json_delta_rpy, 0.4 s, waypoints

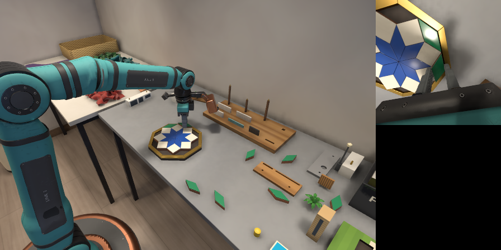R 634 279 46, 0 0 -100, 40 92 0, 28. Base. Camera 387 -508 637, 25 77 -59, 94 -35 -5

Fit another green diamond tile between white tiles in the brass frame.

{"arm": {"position": {"x": 0.1, "y": 0.3, "z": -5.0}, "grip": 0.22}, "base": {"forward": 0.1, "left": -0.1, "turn_left": 0.0}}
